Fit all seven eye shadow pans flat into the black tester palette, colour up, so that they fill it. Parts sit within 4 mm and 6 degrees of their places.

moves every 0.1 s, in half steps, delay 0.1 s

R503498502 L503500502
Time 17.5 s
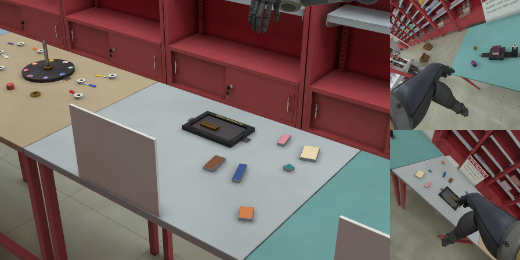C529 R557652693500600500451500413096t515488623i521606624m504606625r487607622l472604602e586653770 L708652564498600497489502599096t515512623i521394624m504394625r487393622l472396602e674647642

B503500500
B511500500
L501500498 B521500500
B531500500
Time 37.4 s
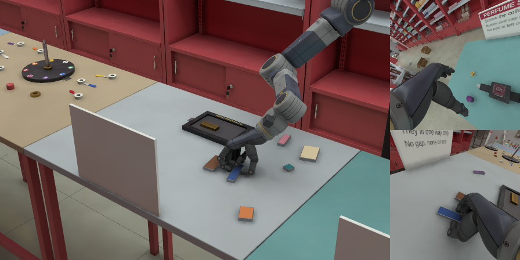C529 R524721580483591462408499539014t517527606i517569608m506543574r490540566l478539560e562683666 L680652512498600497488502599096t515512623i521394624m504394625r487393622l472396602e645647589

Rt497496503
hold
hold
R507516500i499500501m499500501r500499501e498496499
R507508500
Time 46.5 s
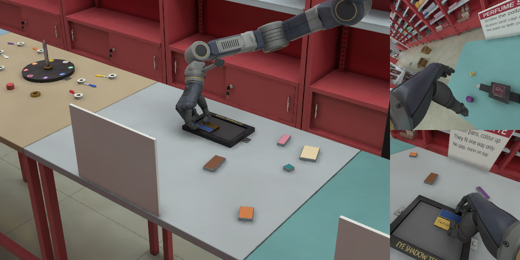C529 R502715639533591476438502421013t517527608i517565608m507545563r490543556l478542551e564671715 L679652512498600497488502599096t515512623i521394624m504394625r487393622l472396602e645647589

R535472472501506503500t500500499m500498507r500498506l501498505
R557480450502508501500m500499507r500499504l501499504
R575490433502510501500m500500505r500499507l501498504
R584498425501512503500l500500504e512514503
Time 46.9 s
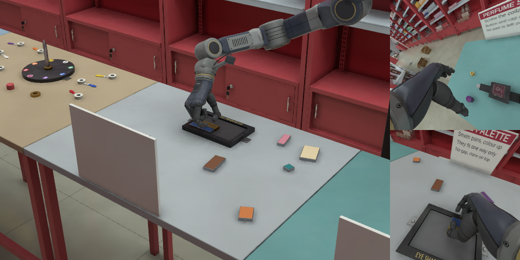C529 R510711631531592476435502424014t517526607i517568608m507543571r490541561l479540555e566670718 L680652512498600497488502599096t515512623i521394624m504394625r487393622l472396602e645647589

R588500422499514502500r500499503e507512497
R589500420500514500500m499500501r500500502l500500502
R589500420500514500500
R588498422501514503500m500500501
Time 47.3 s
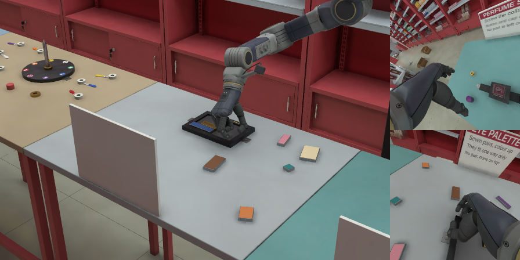C529 R529711613528592473428501431014t517526607i517568608m506543574r490540566l478539559e567673717 L680652512498600497488502599096t515512623i521394624m504394625r487393622l472396602e645647589

R588500422501514503500
R588500422502512501500e487530436
R586500421502512501500e486528426
R584502425502514501500e490530419
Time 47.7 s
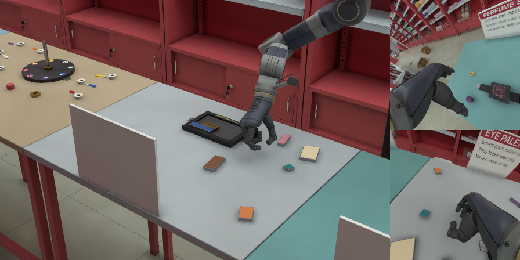C529 R548711596524593472422501438014t517526607i517568608m506543574r490540566l478539559e566679706 L680652512498600497488502599096t515512623i521394624m504394625r487393622l472396602e645647589

R569516439499512502500e500530430
R552528456499508502500
R529532478
R512526491500502500500
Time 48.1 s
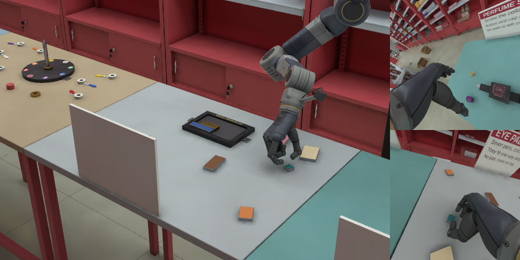C529 R561716584521593470417501444014t517526607i517568608m506543574r490540566l478539559e566686692 L680653511498600498488502599096t515512623i521394624m504394625r487393622l472396602e645647589

R503514499
hold
hold
hold
hold
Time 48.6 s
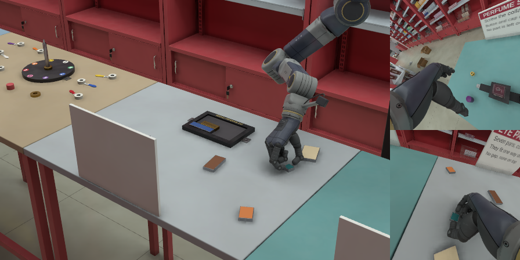C529 R561718583521593470417501445014t517526607i517568608m506543574r490540566l478539559e567687691 L680652511498600498488502599096t515512623i521394624m504394625r487393622l472396602e645647589

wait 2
Rt500505500i500495500
hold
Ri500495500
Ri500495500
Rt500499499i500498499
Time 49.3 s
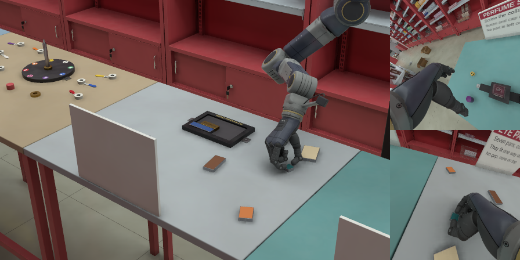C529 R561718583521593470417501445009t517530607i518564608m506543574r490540566l478539559e567687691 L680652511498600498488502599096t515512623i521394624m504394625r487393622l472396602e645647589

Rt501502498i501496498m500500497r500500498l501501498
Rt501504497i501496497r500500497
Rm500500497r500500497l501501497
R502490501t500506498i501494498m500500497r500500497
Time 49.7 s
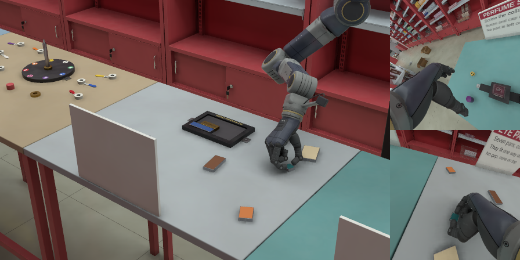C529 R561718583521593470417501445009t518529607i518563608m506543572r490540564l479540558e567687691 L680652511498600498488502599096t515512623i521394624m504394625r487393622l472396602e645647589

R500476504500502500500i501493497m500500497r500500497l500500498
R489464519500512500500m500500497r500500497l500500498
R474458543500528500500m500500497r500500497l500500498e501496514
R458464566500542500500e514504527
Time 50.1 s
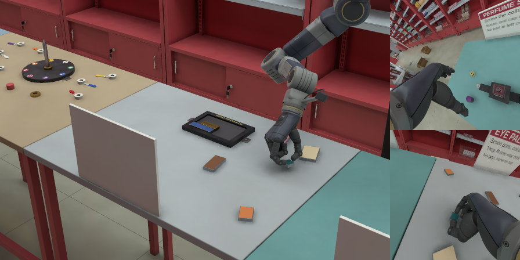C529 R560714585520593469415501448009t518530607i518563608m507543568r490540561l479540555e567687691 L680653511498600498488502599096t515512623i521394624m504394625r487393622l472396602e645647589

R445482584500554500500m500500497r500501497l500501498e531514535
R440496590500560500500e538520534
R439500592500560500500e538520527
R439500592500562500500m500501498r499501499l500501499e534518520
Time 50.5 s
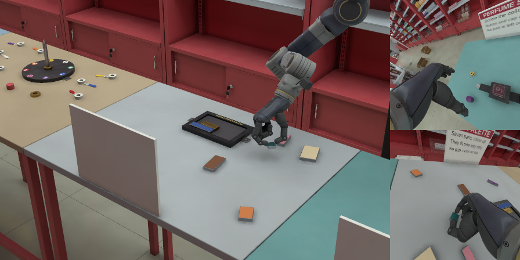C529 R549709601507593464401501483009t518530607i518563608m507543565r490541558l479541552e573689699 L680652512498600497488502599096t515512623i521394624m504394625r487393622l472396602e645647589

R440500593502562501500e529514515
R440500593502562501500e523510509
R439500592500562500500m500501499r500501499l500500499e514508504
R443502585500556500500
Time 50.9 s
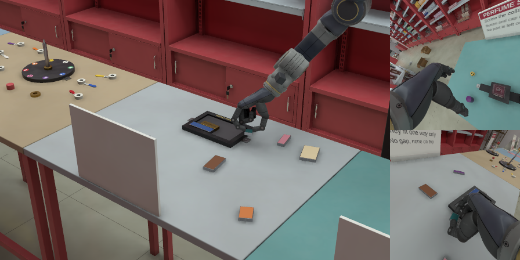C529 R534709621490593464404501528009t518530607i518563608m507544563r490542557l478542552e579693703 L680652511498600498488502599096t515512623i521394624m504394625r487393622l472396602e645647589

R451504571502548501500
R467508552502536501500
R483514529500520500500
R495514513500508500500
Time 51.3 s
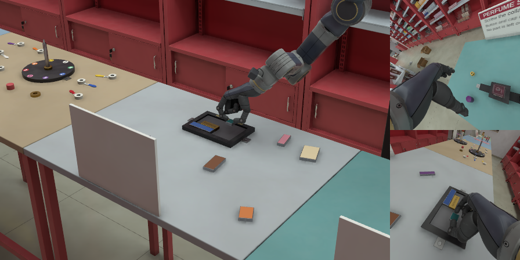C529 R523711636478593470420501560009t518530607i518563608m507545562r490543556l478542551e582694703 L680652512498600498488502599096t515512623i521394624m504394625r487393622l472396602e645647589

hold
R503500499502500501500
hold
hold
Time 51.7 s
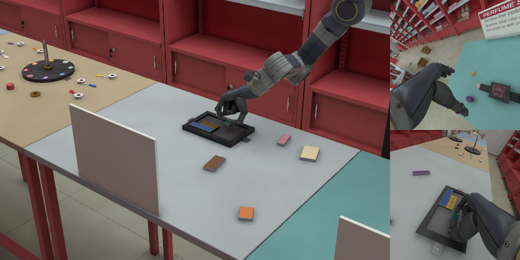C529 R522713638477593471423501563009t518530607i518563608m507545562r490543556l478542551e583695703 L680652512498600497488502599096t515512623i521394624m504394625r487393622l472396602e645647589

hold
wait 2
R501500503500494500500
R501502503500490500500e504496516
R503506502498492499500t498506497
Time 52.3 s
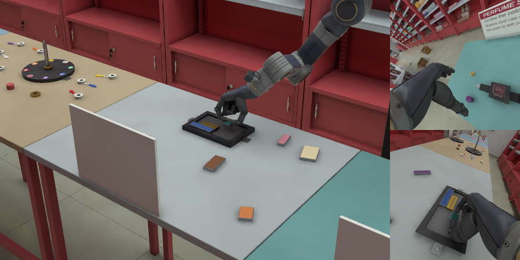C529 R522713638478593471421500561009t518530607i518563608m507545562r490543556l478542551e583695703 L680652511498600498488502599096t515512623i521394624m504394625r487393622l472396602e645647589

R503508502
R502510501
R502512501
R502508501
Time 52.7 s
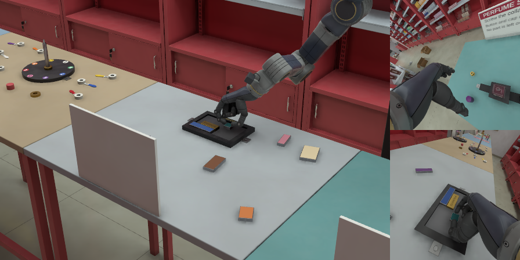C529 R522715638479593470419501559009t516530607i518563608m507545562r490543556l478542551e585695705 L680652512498600497488502599096t515512623i521394624m504394625r487393622l472396602e645647589

hold
Rt501505497
hold
hold
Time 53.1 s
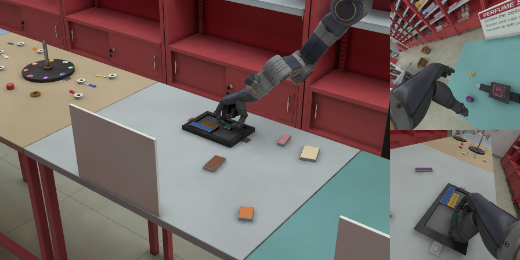C529 R522716638479593470419501559009t516530607i518563608m507545562r490543556l478542551e585695705 L680652512498600497488502599096t515512623i521394624m504394625r487393622l472396602e645647589

hold
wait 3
Rt500503499i501496499
R502500501500498500500t499500500i500499500
Rt500498500i500502500
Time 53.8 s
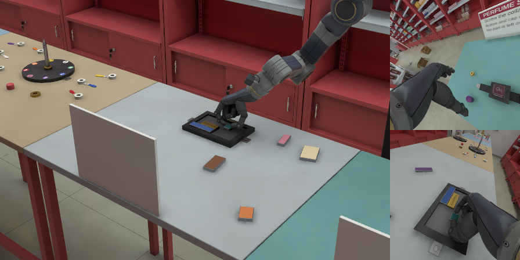C529 R522716638479593470419501559009t517530607i518563608m507545562r490543556l478542551e585695705 L680652512498600497488502599096t515512623i521394624m504394625r487393622l472396602e645647589

R502496501499498502500t500496501i499503500
R504484498t500495500i499506500m500500501r500500501l500500501
R504472489500498500500t500492499i499509499m500499505r500500503l500499504
R504470458500494500500t500494499m500498507r500499503l500499503e455486473
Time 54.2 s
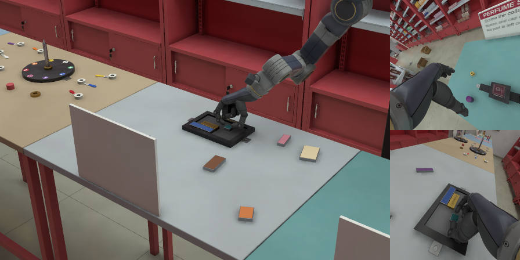C529 R522715638479593469419501558015t517526607i517566608m506545563r490543556l478542551e585695705 L680652512498600497488502599096t515512623i521394624m504394625r487393622l472396602e645647589

R505476429499490502500m500498508r500498506l501498505e442482456
R506488404498488503500m500500506r500499504l501500503e442482440
R509496391498488503500m500501504r500500504l500500503e447482429
R509498387496486502500r500500502l500500502e452480425
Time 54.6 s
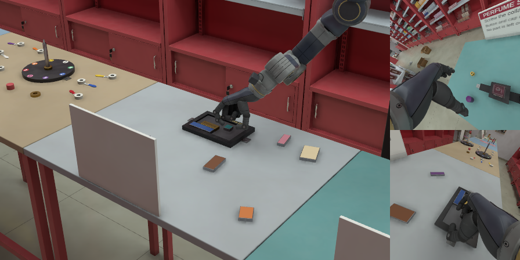C529 R523710624481593468415501553023t517520606i517574607m507543572r490541562l478540556e575692697 L679652512498600497488502599096t515512623i521394624m504394625r487393622l472396602e645647589

R509500387496486502500m500500501r500500502e457478423
R509500387496486502500r500500502e464476420
R507498386496484502500m500500501l501500501e470474417
R507498386497484501500r500499501e477470417
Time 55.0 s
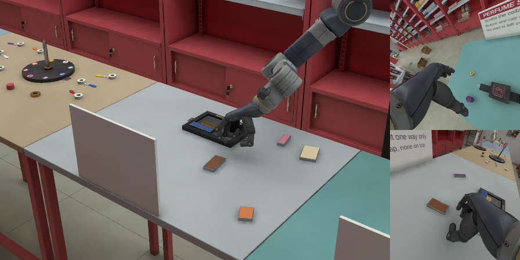C529 R524711598483592464410500544024t517520606i517574607m506544574r490541565l478540558e565687680 L680652511498600497488502599096t515512623i521394624m504394625r487393622l472396602e645647589

R509500387496486502500e483468415
R509500387495486501500l500499501e489468417
R508498388495486501500e497466415
R506498387496486502500e504462414
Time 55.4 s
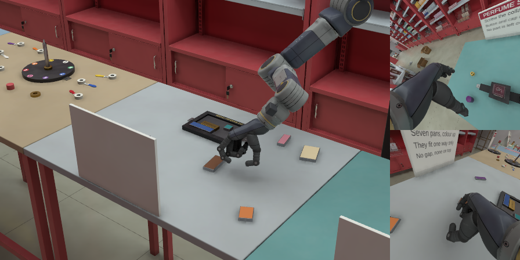C529 R526711573486591460406501534024t517520606i517574607m506544574r490540566l479540559e561680661 L680653511498600497488502599096t515512623i521394624m504394625r487393622l472396602e645647589

R506500387496484502500e511460411
R508500388496484502500e519458409
R508502393497486501500
R505514413497488501500
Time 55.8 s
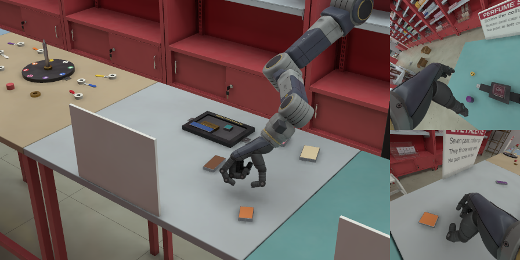C529 R527711548490590457403500523024t517520606i517574607m506544574r490540566l478539560e563672642 L680653511498600497488502599096t515512623i521394624m504394625r487393622l472396602e645647589

R504528439496492502500
R500530469
R498526492
R498514503
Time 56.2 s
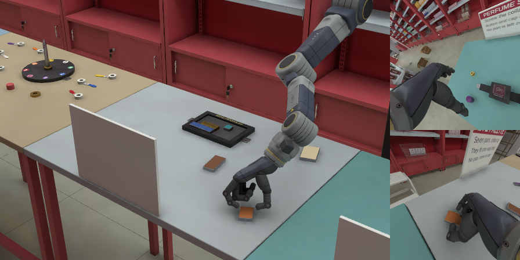C529 R528716532492589455401500517024t517520606i517574607m506544574r490540566l478539560e571667629 L680653511498600498488502599096t515512623i521394624m504394625r487393622l472396602e645647589

R500504504500498500500
hold
hold
hold
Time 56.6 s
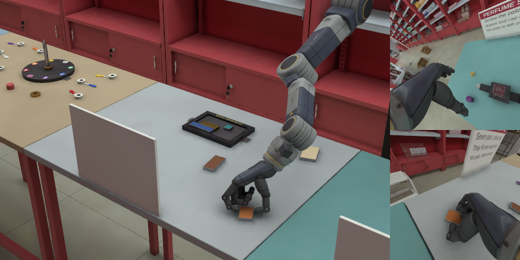C529 R528718532493589455401500516024t517520606i517574607m506544574r490540566l478539560e571667629 L680652511498600497488502599096t515512623i521394624m504394625r487393622l472396602e645647589

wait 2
Rt500505500i500495500
hold
Ri500495500
Rt500502500i500495500
